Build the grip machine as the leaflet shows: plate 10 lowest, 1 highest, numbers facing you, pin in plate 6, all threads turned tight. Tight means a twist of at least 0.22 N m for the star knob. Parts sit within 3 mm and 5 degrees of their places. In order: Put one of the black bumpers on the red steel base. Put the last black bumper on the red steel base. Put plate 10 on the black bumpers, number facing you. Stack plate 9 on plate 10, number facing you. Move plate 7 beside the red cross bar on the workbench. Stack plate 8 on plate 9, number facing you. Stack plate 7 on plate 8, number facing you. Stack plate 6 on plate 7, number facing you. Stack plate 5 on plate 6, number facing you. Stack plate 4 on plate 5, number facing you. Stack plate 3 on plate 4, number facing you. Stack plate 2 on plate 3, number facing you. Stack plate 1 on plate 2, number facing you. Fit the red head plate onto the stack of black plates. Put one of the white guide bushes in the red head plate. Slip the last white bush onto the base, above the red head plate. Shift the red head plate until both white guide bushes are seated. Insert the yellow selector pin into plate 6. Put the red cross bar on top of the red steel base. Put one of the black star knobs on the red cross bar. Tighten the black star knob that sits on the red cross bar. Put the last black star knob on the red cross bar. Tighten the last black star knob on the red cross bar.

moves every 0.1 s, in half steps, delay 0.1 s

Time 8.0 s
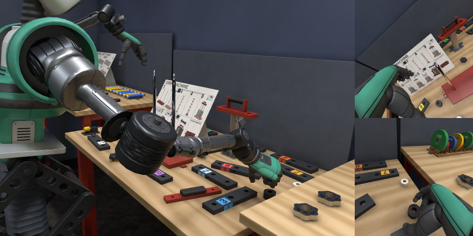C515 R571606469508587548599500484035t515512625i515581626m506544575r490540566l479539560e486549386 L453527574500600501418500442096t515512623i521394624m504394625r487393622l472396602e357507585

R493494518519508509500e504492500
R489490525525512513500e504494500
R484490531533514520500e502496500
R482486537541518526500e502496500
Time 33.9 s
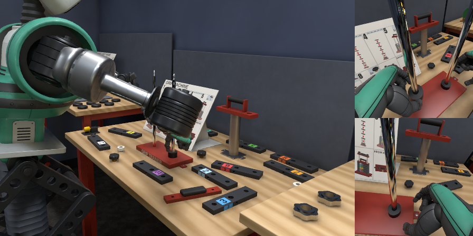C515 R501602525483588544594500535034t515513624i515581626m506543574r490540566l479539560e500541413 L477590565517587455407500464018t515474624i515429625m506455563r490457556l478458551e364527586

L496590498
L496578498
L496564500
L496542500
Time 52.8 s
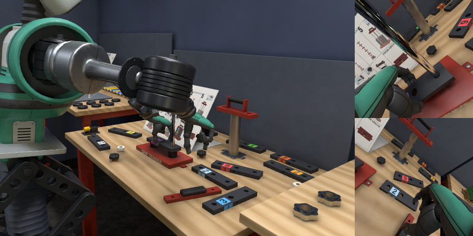C515 R517587484500600500582500558034t515513624i515581626m506543574r490540566l479539560e495522385 L487607551500600506417504444043t515480624i523422625m506423625r490457556l478458551e402524578

Lt501501500i501500500m500499500
Lt500502500i500499500
Lt500502500i500499500m500499500
L496504498t500502500i500499500m500499500
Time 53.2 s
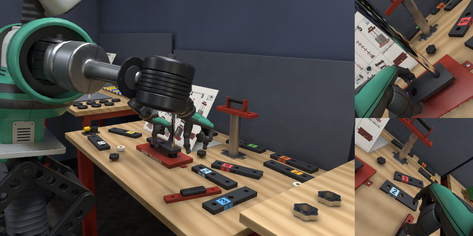C515 R517587484500600500582500558034t515513624i515581626m506543574r490540566l479539560e495522385 L487608551501600506417504444047t516482624i524419626m506420626r490457556l478458551e402524578

Lt500507500i500496500m500496500r500501501l500501501
Lt500511500i500491499m500491499r500503503
Lt500509500i500491499m500491499r500502506l501502505
Li500497500m500497500l501501504
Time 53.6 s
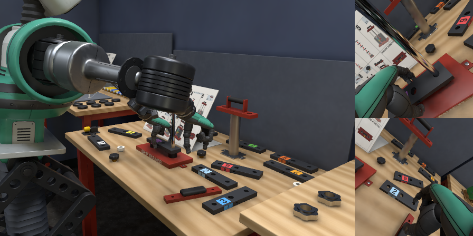C515 R517587484500600500582500558034t515513624i515581626m506543574r490540566l479539560e495522385 L487608550500600506417504444063t515490624i524412625m506413625r490460558l478459552e402524578

Lt500501500i500502500m500502500r500500503
Li500504500r500500502l500500502
Lm500502500r500500502
Lr500500502l500500502
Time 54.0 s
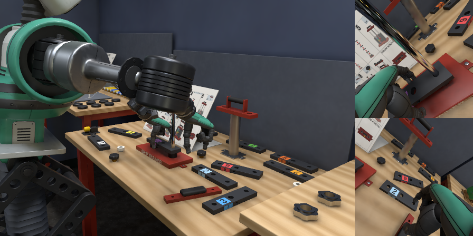C515 R517587484500600500582500558034t515513624i515581626m506543574r490540566l479539560e495522385 L487608550500600506417503444065t515493624i524413625m506413625r490460564l478460558e402524578

Lr500500502
Lr500500502l501500502
Lr500500502
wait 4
L500500502
hold
hold
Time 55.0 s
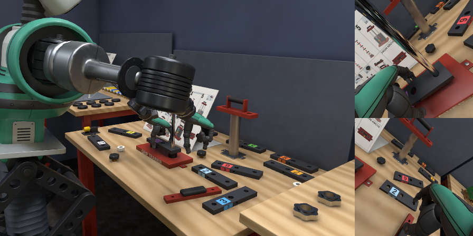C515 R517587484500600500582500558034t515513624i515581626m506543574r490540566l479539560e495522385 L487608551500600506417503444065t515493624i524413625m506413625r490460566l479461559e402524578

hold
Ri501501500m500500501
Rt500494501i502507501m500501512
Rt500485501i505513501m499511532
Rt500479499i507520499m499539545
Rt500482497m501559535
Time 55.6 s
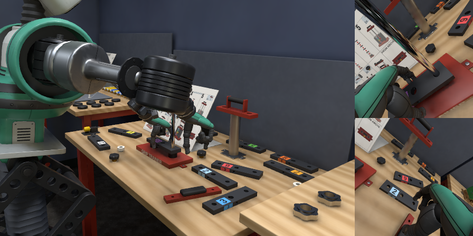C515 R517587484500600500582500558053t515502626i518592627m505549599r490540566l479539560e495522385 L487608551500600506417503444065t515493624i524413625m506413625r490460566l479461559e402524578

Ri504510498m501543516
Rt500495499m501524502
Rm500510500
hold
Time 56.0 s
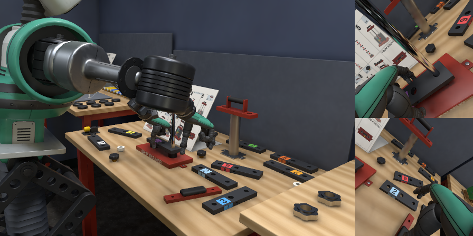C515 R517587484500600500582500558096t515487623i524605624m506602625r490540566l479539560e495522385 L487608551500600506417503444065t515493624i524413625m506413625r490460566l479461559e402524578

hold
R512504507500496500500t500502501i500498501m500499500 L502488496
R531512518500492500500t500507502i500493501m500493500 L503474490
R554524533500486500500t500512502i500489501m500488500 L497458480
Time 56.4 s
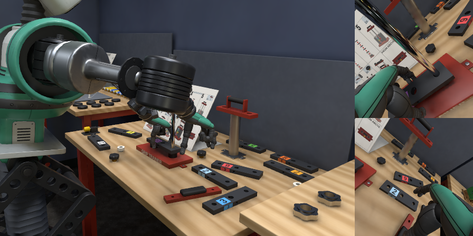C515 R519587485500600500581500559096t515488623i524604625m506605626r490540566l479539560e496522387 L487607550500600506417503444065t515493624i524413625m506413625r490460566l479461559e402523578

R575532544500480500500t500513501i500488500m500489500 L486452471500498500500
R587536551500476500500t501510500i500490500m500489500 L468452460e494476504
R591536555500476500500i500496500m500496500 L449460455e486478507
R591538557500476498500i500497500m500495500 L430472464e471484514
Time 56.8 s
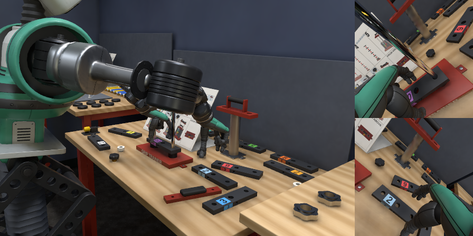C515 R535594495499600500571501570071t515504627i523589626m506590626r490540566l479539560e501525399 L482597543500600506418504443065t515493624i524413625m506413625r490460566l479461559e400519579

R591536557502476498500t500502498 L417482481e453490521
R583536552502478500500t500498500i500496500m500496500l500500499 L406490509498500502500e427492526
R575530544502480500500t499500500i500499500m500499500 L400494538e394488532
R554522533500486498500t500501500 L405490565496500502500e367488525
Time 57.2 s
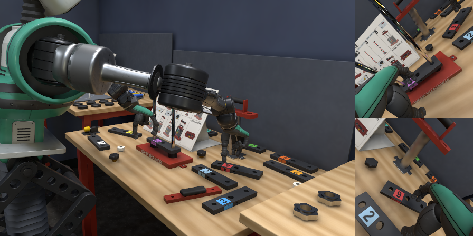C515 R553601506499600500558501581067t515504625i523586626m506587626r490540566l479539559e504529416 L465594542500600506418504443065t515493624i524413625m506413625r490460566l479461559e385517585

R533514522502490498500i500501500 L418482585e351486516
R517506509i500501500 L435478602496498500500e354486500
Rl500500501 L452478611
R502498500500500498500 L466480618498498500500
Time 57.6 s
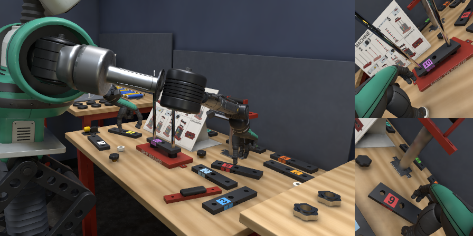C515 R560604510500600500553500585066t515506625i523587626m506587626r490540566l479539559e504531421 L449590561500600503418502442065t515493624i524414625m506413625r490460566l479461559e356515586

L473484622496500500500
L470490618
L466492606498498500500
L468492578
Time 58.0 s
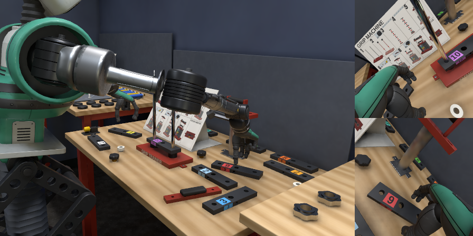C515 R560604510500600500553500585066t515506625i523587626m506587626r490540566l478539560e504531421 L443588585500600501418501442065t515493624i524414625m506413625r490460566l479461559e340516581

L475494549
L485496523500500500500
L494498508
hold
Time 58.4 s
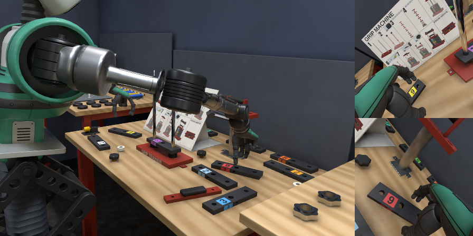C515 R560604510500600500553500585066t515506625i523587626m506587626r490540566l478539560e504531421 L439587594500600500419500442065t515493624i524414625m506413625r490460566l479461559e336517579

hold
R498508508
R497518516t500502500i500498500m500497500
R493532524t500504500i500496500m500495500
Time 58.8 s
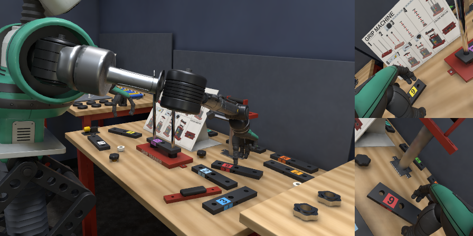C515 R560606512500600500553500585065t515506625i523587626m506586626r490540566l478539560e504532423 L439586594500600500419500442065t515493624i524414625m506413625r490460566l479461559e336517579

R493540526500502500500t500504500i500496500m500495500
R491542521t500504500i500496500m501495500
R495536510t500504500i500495500m501495500
R496528502500500500500t500504500i500495500m500494500
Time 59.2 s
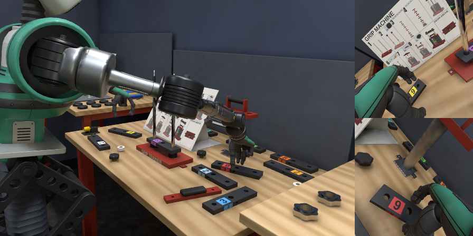C515 R559614516500600500554500584054t515511625i523581626m507580626r490540566l478539560e503536429 L439587594500600500419500442065t515493624i524414625m506413625r490460566l479461559e336517579

R498518502t500504500i500495500m500499500
Rt499504500i500501500
R498504498t499504500i500501500
Rt500504500
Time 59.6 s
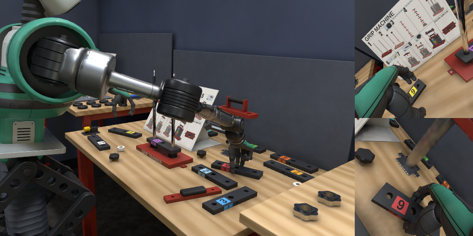C515 R559616516500600500554500584049t515516625i524580626m507580626r490540566l478539560e502538430 L439587594500600500419500442065t515493624i524414625m506413625r490460566l479461559e336517579

Rt500505500
Rt500500499
Rt501512498i500493499m500492498r500500499l501501499
Rt502525494i499486498m499486496r500500497l501500497
Rt503535489i498481496m499481494l501500497
Ri498482497r500500497l501500497
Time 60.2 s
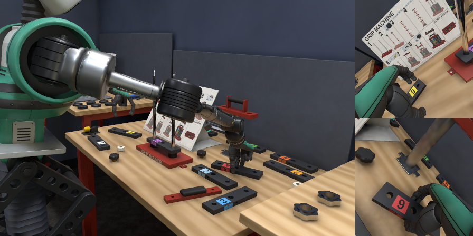C515 R558617516500600500554500584044t515520624i524579625m506579625r490540564l479539557e502538430 L439587594500600500419500442065t515493624i524414625m506413625r490460566l479461559e336517579

Ri499481497m499481495r500500497l501501497
Rt504534489
Rr500500497l500500498
Rl500500498
R500490500r500501497l500500498
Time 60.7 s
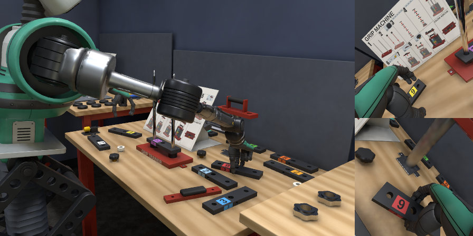C515 R559617516500600500554500584043t514520624i524578625m506578625r490540560l479540554e502538430 L439587594500600500419500442065t515493624i524414625m506413625r490460566l479461559e336517579

R498480500
R498464500r500501498l500501498
R498444500
R494424500502502500500e513458475
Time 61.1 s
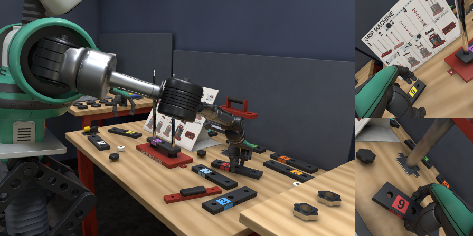C515 R558613516500600500554500584043t515520624i524578626m506578625r490541557l479540552e503535428 L439587594500600500419500442065t515493624i524414625m506413625r490460566l479461559e336517579

R486402501502504500500i498482496r499501499l500501499e514448471
R480388501500508500500e510446465
R474382499500510500500e508448466
R466380502500510500500e506448468
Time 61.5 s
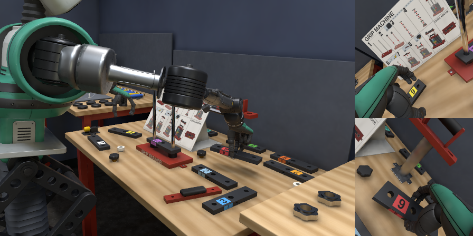C515 R555595516500600500557500582043t515520624i524578625m506578625r490542556l478542551e505525421 L439587594500600500419500442065t515493624i524414625m506413625r490460566l479461559e336516579

R462376502500512500500e505448474
R458372506500512500500e501450480
R456372508500512500500e499450490
R453374513500512500500e500454502
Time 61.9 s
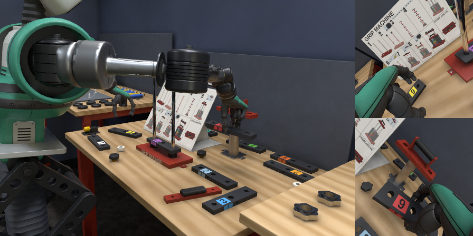C515 R547571516500600500564500577043t515520624i524578625m506578625r490542556l478542551e505515416 L439587594500600500419500442065t515493624i524414625m506413625r490460566l479461559e336516579

R451376515500514500500e498452506
R449376517500514500500e497448512
R447376521500514500500
R441382523498514500500
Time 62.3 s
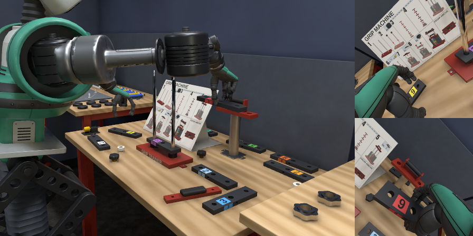C515 R537547519500600501571500570043t515520624i524578625m506578625r490542556l478542551e505505418 L439587594500600500419500442065t515493624i524414625m506413625r490460566l479461559e336516579

R435388528498514500500
R428396532500514500500e488450545
R420408538500514502500e485448549
R414426543500510500500e481450557
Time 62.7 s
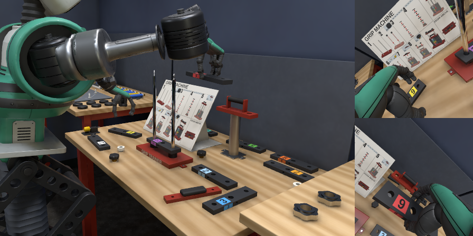C515 R523527525500600500578500563043t515520624i524578625m506578625r490542556l478542551e503495427 L439587594500600500419500442065t515493624i524414625m506413625r490460566l479461559e336517579

R409444549500508500500e479460561
R407474551t502535488m500482494r500501500e479472563
R409492551500502500500e479480561
R422506544e483490551
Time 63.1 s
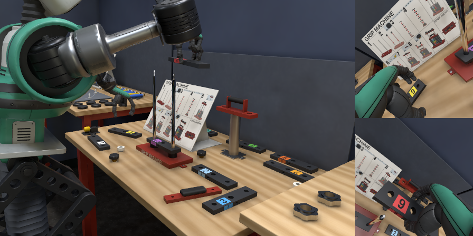C515 R505519535500600500581500559043t515520624i524578625m506578625r490542556l478542551e499489440 L439587594500600500419500442065t515493624i524414625m506413625r490460566l479461559e336517579

R436512536e484494543
R455512524
R471510516
R486502507
